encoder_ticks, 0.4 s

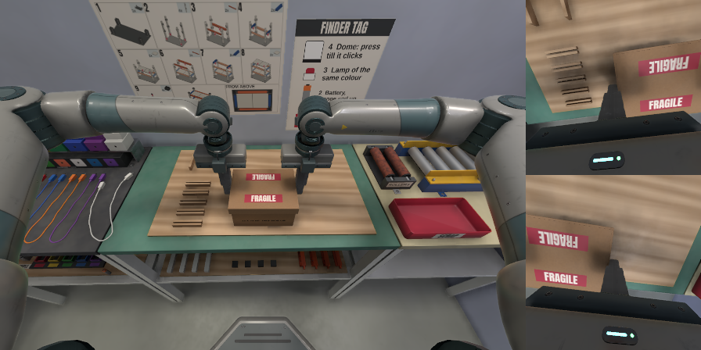R joints 89 33 -93 115 -93 87 -97, 527 -114 114, 0 0 -100, 0 -100 0, 0. L joints 91 32 -97 115 88 -84 84, 527 110 114, 0 1 -100, 1 -100 -1, 0. Torso joints 692. Base. Head 0 48. Camera 135 0 616, 67 0 -74, 0 -100 0
3056,2418,985,3362,987,3037,945,0,3085,2409,947,3358,3050,1088,3001,0,692,0,0,2048,2048,2591

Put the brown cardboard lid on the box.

3037,2417,977,3358,965,3023,943,0,3066,2409,940,3355,3030,1101,3001,0,692,0,0,2048,2048,2591
